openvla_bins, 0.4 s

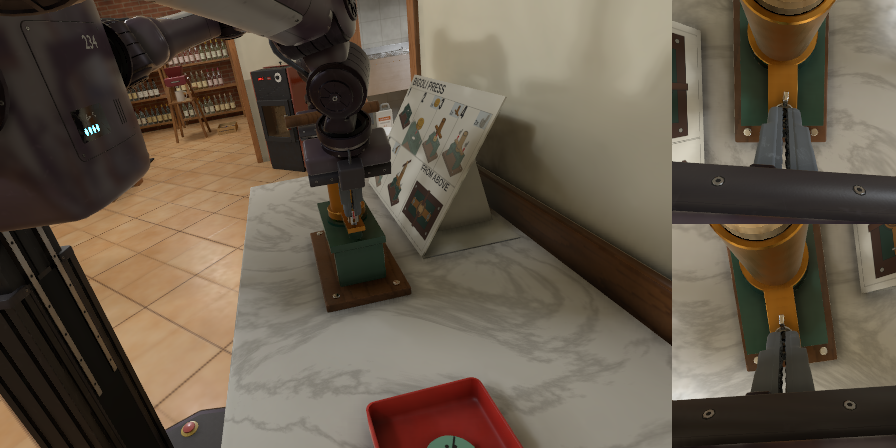R 24 -27 599, 10 65 75, 99 -17 2, 3. L 0 -97 748, 16 98 8, -99 17 -1, 3. Base. Camera 400, -15 -88 -44

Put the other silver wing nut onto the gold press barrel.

128 128 128 128 128 127 32 128 128 128 127 128 129 32 128 128 128
